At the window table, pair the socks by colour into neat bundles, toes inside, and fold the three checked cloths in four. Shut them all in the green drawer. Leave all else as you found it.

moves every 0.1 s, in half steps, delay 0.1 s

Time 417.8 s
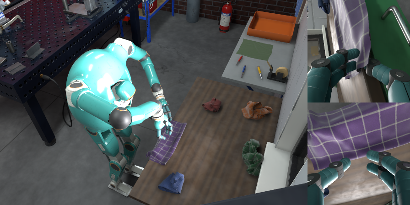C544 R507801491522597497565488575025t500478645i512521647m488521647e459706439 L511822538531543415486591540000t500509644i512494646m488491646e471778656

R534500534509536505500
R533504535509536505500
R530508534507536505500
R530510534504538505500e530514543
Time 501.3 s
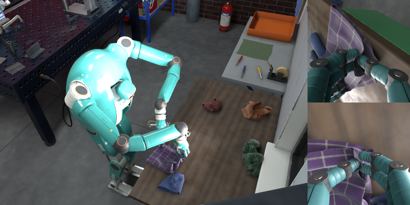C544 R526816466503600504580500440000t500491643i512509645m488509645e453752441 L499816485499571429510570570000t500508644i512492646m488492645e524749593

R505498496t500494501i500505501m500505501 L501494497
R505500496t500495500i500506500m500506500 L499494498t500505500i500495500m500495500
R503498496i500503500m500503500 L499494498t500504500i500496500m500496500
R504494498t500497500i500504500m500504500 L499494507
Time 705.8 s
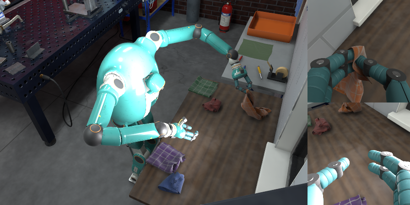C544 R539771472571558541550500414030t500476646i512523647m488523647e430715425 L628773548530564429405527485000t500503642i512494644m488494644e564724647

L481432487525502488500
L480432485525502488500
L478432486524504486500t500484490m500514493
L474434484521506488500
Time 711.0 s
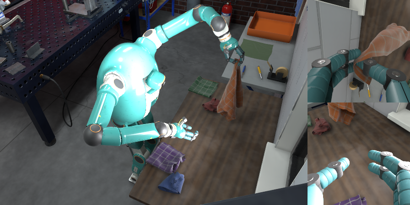C544 R540771472571557541550500414030t500476646i512523647m488523647e430715425 L603709532551583476423556532000t500503642i512495645m488495644e562680617

hold
hold
hold
hold
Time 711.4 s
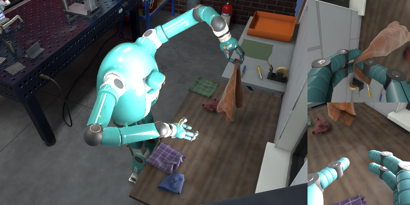C544 R540771472571557541550500414030t500476646i512523647m488523647e430715425 L603709532551583476423556532000t500503642i512495645m488495644e562680617

hold
hold
hold
hold
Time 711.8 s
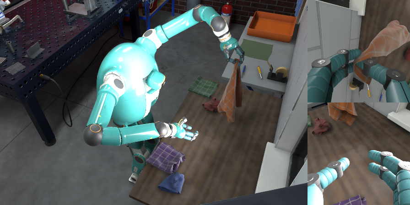C544 R540771472571557541550500414030t500476646i512523647m488523647e430715425 L603709532551583476423556532000t500503642i512495645m488495644e562680617

hold
hold
hold
hold
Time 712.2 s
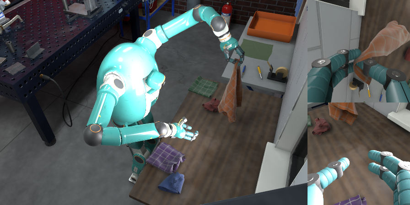C544 R540771472571557541550500414030t500476646i512523647m488523647e430715425 L603709532551583476423556532000t500503642i512495645m488495644e562680617

hold
hold
hold
hold
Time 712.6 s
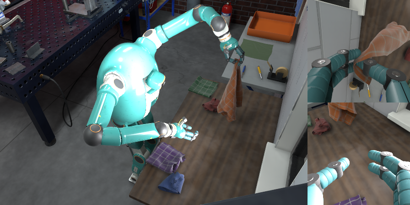C544 R540771472571557541550500414030t500476646i512523647m488523647e430715425 L603709532551583476423556532000t500503642i512495645m488495644e562680617

hold
hold
hold
hold
R501500502 L500500500498504494500
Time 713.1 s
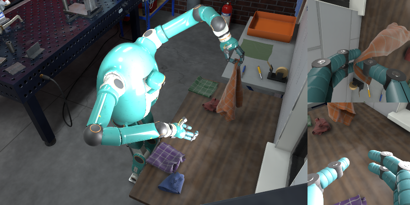C544 R540771472571557541550500414030t500476646i512523647m488523647e430715425 L603709532551583476423556532000t500503642i512495645m488495644e562680617

R501500504501500497500 L498502501493508488500
R503500508 L496502499489512481500
R503500509503500497500 L496502499485518478500
R504498511502500495500 L496502499483520476500
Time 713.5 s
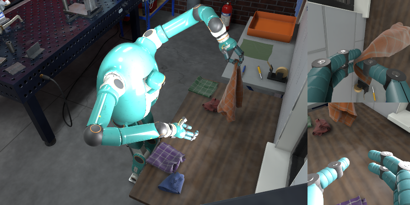C544 R540771472571557541550500414030t500476646i512523647m488523647e431716425 L603709532556577470430564533000t500503642i512496645m488495644e562681621

R504498511502500495500 L496502499483520476500
R503500509502502495500 L494502500481520477500
R503500509502502495500 L493502498479520478500
R502500512504500494500 L496502499478520480500
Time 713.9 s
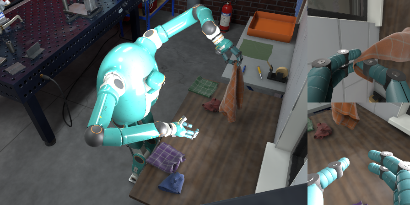C544 R541771475574553542550500413030t500476646i512523647m488523647e431717425 L602709531563561452448579533000t500503642i512496644m488495644e562686633

R505500513504500494500 L496502499477522483500
R505500513502500495500 L495502498477524483500
R505500513502500493500 L495502498479524482500
R505500513504502492500 L495500498479524484500e490524542
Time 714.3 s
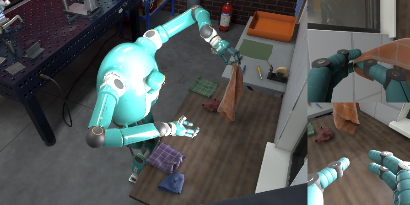C544 R542771477576549543550500413030t500476646i512523647m488523647e432718425 L601709530561542433466590526000t500503642i512496644m488495644e561693643

R505500515504502494500 L497500497480526486500
R505498515504500494500 L497502497482528485500
R505498515504500492500 L497502499484528485500m500515493
R505500515504502492500 L497500499486530484500
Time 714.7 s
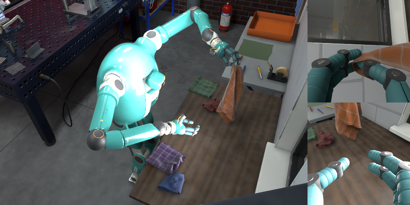C544 R543770481578544544549500413030t500476646i512523647m488523647e432723424 L600709529550525417481597518000t500503642i512496644m488495645e559698651

R505500515504502492500 L497500497488530483500
R505500515504500492500 L496502495491530482500
R505500513504500492500 L496500495495530481500
R505500513504500494500 L499496496498530482500
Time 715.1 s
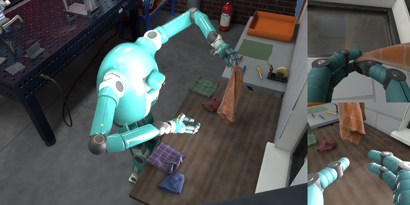C544 R544770484581538545549499413030t500476646i512523647m488523647e432732425 L598709528533512406497599512000t500503642i512496644m488495645e558701654

R505500513504502494500 L499496496502528482500e490436478
R505500513504502492500 L496496495506528481500
R505500513504500494500 L496504495508528482500
R507498512502500495500 L496498495510528479500
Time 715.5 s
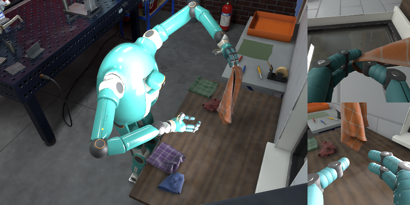C544 R545770487583533545548500412030t500476646i512523647m488523647e431740426 L597708527513511401513598512000t500503642i512496644m488494645e556689650

R506500511502502495500 L496500495514528480500
R504500511502502493500 L496498495516526479500
R503498509504500492500 L496496495518524481500
R504500511504500494500 L496498495520522480500
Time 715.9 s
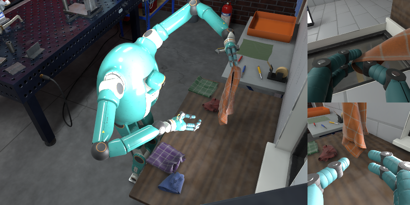C544 R546770490585528545547499412030t500476646i512523647m488523647e431747428 L596708526495519402531594517000t500502642i512496644m488494645e556682643

R504500511502500495500 L498498494520522480500
R504500511502500495500 L498498494521520482500
R504500511502500495500 L496496495524518483500
R503500509503502497500 L495496493525518482500
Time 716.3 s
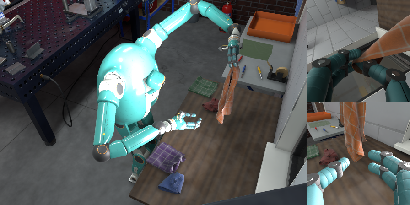C544 R547769492586523546547500412030t500476646i512523647m488523647e431753430 L595708525483536408547585524000t500502642i512496644m488494646e556676635

R503500509503502497500 L495496493527516482500e490466448
R503500509502500495500 L495498493529514481500e485464448
R503500509502500495500 L494496494530514483500e489474451
R502502510502500495500 L496500495531512485500e490482455
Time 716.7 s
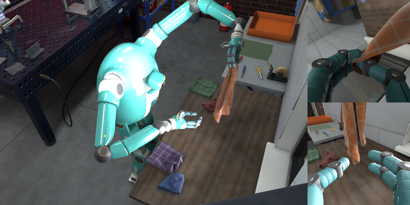C544 R548769494587520546547500412030t500476646i512523647m488523647e432758432 L594707524479556420561571534000t500502642i512496644m488494646e554669624

R503500509502500495500 L496496495531510485500
R503500509 L495498493531508485500
R503500509501500497500 L495498491531506485500e486484450
R503498509502500495500 L495498493533504486500e488490449
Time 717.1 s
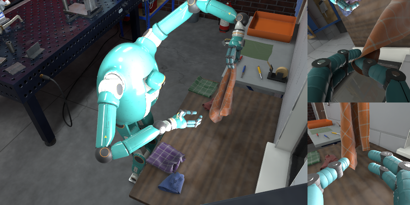C544 R549769497587516546547500411030t500476646i512523647m488523647e432762434 L593708524480575437571555543000t500502642i512496644m488494646e552665613

R503500509502502495500 L496498495533504486500e486490443
R503500508502502495500 L495498493533502486500
R503498508 L494496494533500486500e485496446
R503500508501500497500 L495500493528500490500
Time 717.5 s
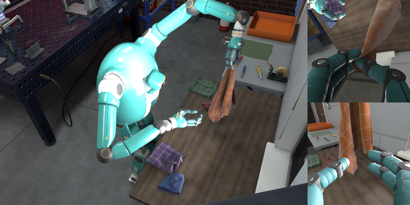C544 R549769499588512545546500411030t500476646i512523647m488523647e432767437 L593707523487590458577535553000t500502642i512496644m488493646e549662601

R502500506 L499502496521500492500
R501500504502500499500
L498498501504500499500
hold
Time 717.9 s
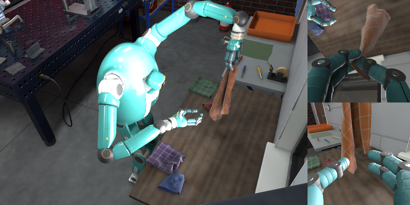C544 R550769500588511545546500411030t500476646i512523647m488523647e432769438 L592707522493596473579522557000t500502642i512496644m488493646e547663593

hold
hold
hold
L500500500 B495500500
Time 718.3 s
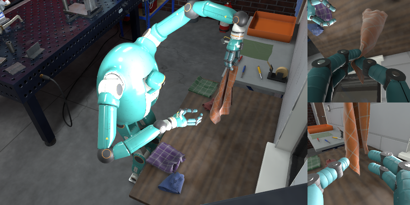C544 R550769500588511545546500411030t500476646i512523647m488523647e432769439 L592707522493596474579522558000t500502642i512496644m488493646e547663593

B483500500
B467501500
B454501500
B448501500
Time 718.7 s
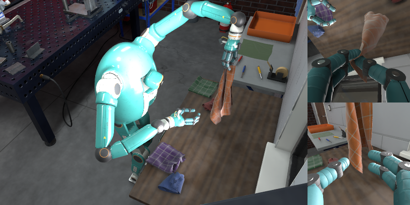C544 R545770502588511546546501411030t500476646i512523647m488523647e426769442 L587708525492596474579522558000t500502642i512496644m488493646e541663596

R494498502 B450501500
R503502497500500500500 B457501500
L508506497500500500500 B471500500
R506502498 B488500500
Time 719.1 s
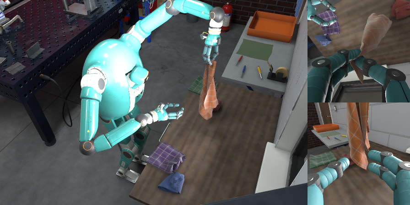C544 R523769513588510546546500411030t500476646i512523647m488523647e407769451 L566707535493596473579522557000t500502642i512496644m488493646e521663605

hold
L511506494
hold
hold
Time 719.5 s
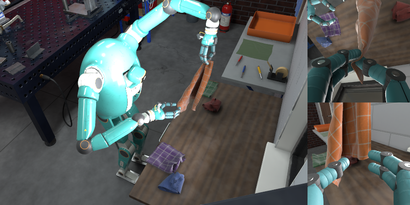C544 R522769513588511546546500411030t500476646i512523647m488523647e404769452 L564708536493596473579522558000t500502642i512496644m488493646e519663607

hold
hold
hold
hold
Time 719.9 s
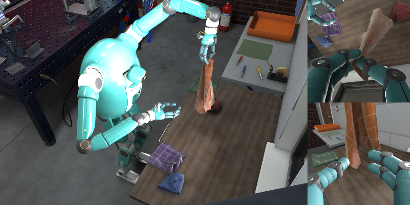C544 R521769514588510546546500411030t500476646i512523647m488523647e404769452 L564707536493596473579522557000t500502642i512496644m488493646e519662607

hold
hold
hold
hold
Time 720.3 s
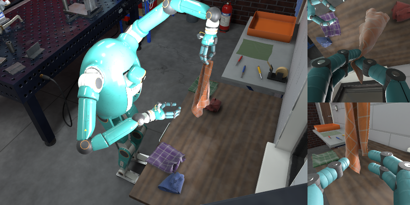C544 R521769514588510546546500411030t500476646i512523647m488523647e404769452 L564707536493596473579522557000t500502642i512496644m488493646e519662607

hold
hold
L500500500
hold
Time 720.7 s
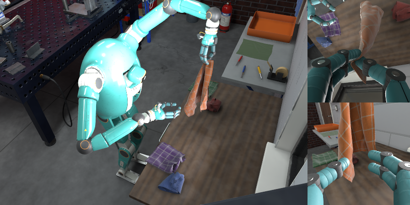C544 R521769514588511546546500411030t500476646i512523647m488523647e404769452 L564707536493596473579522557000t500502642i512496644m488493646e519662607

hold
hold
hold
hold
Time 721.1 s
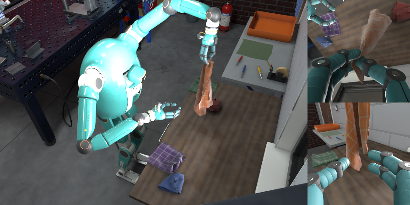C544 R521769514588511546546500411030t500476646i512523647m488523647e404769452 L564707536493596473579522557000t500502642i512496644m488493646e519663607

hold
hold
hold
hold
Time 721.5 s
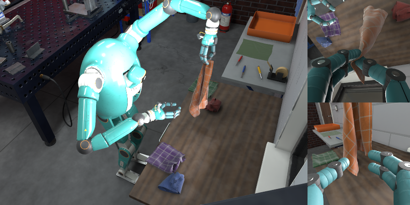C544 R521769514588511546546500411030t500476646i512523647m488523647e404769452 L564707536493596473579522557000t500502642i512496644m488493646e519663607

hold
hold
hold
hold
